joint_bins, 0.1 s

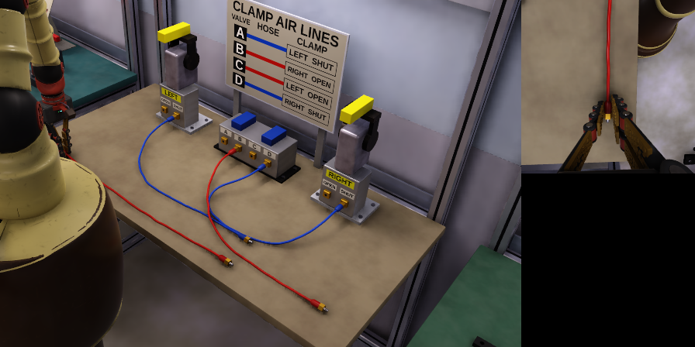R joints -51 37 42 78 0 23 -39, 388 444 879, 0 0 -100, -100 1 0, 14. Torso joints 409. Base. Camera -374 -882 1901, 64 47 -60, 63 -78 5

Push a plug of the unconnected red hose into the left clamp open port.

129 122 127 131 128 132 133 0 128 128 128 128
